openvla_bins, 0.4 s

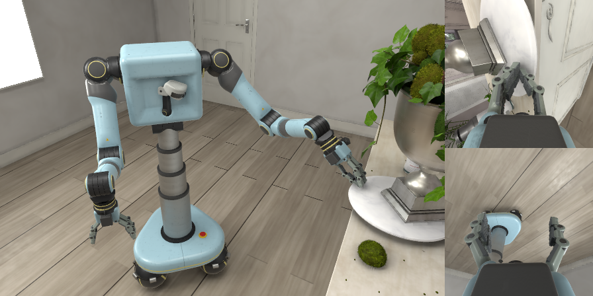R -358 300 1012, -1 85 52, -97 13 -22, 104. L 453 115 1001, 59 80 -13, -47 47 75, 0. Camera 1549, 0 -86 -50

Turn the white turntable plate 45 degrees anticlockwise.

128 128 128 128 128 128 255 115 137 112 127 119 123 0
